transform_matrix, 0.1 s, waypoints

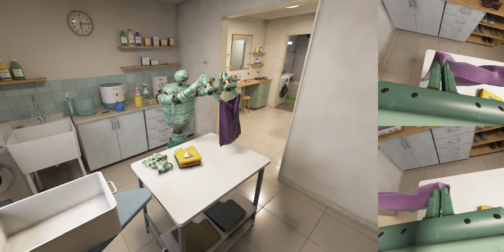R 728 -105 1293, 78 5 -63, 7 -100 0, 4. L 728 107 1289, 78 -6 -63, -7 -100 1, 4. Base. Camera 1613 -1098 1637, -72 57 -40, 62 78 -2
right matrix: 0.624 0.065 0.778 0.728 0.045 -0.998 0.048 -0.105 0.780 0.005 -0.626 1.293; gripper: 0.004
left matrix: 0.626 -0.065 0.777 0.728 -0.030 -0.998 -0.059 0.107 0.780 0.013 -0.626 1.289; gripper: 0.004
base: 0.000 0.000 0.000

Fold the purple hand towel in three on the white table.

right matrix: 0.656 0.054 0.753 0.673 0.040 -0.999 0.038 -0.112 0.754 0.005 -0.657 1.300
left matrix: 0.660 -0.053 0.749 0.681 -0.023 -0.998 -0.050 0.108 0.751 0.016 -0.661 1.297; gripper: 0.003
base: 0.001 0.000 -0.001
